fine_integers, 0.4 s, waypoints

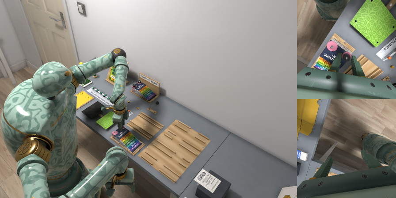R 454 -304 159, 0 -1 -100, -100 -1 0, 88. L 400 125 61, 1 1 -100, 23 97 1, 31. Base. Camera 580 -791 1096, -2 74 -67, 100 3 0
45351,-30439,15882,22262,-22073,73,8759,39953,12545,6084,3687,31130,94,3086,0,0,0

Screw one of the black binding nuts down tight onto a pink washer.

45347,-30428,15887,22263,-22073,72,8758,39907,12558,6025,3663,31141,90,1286,-1,0,0
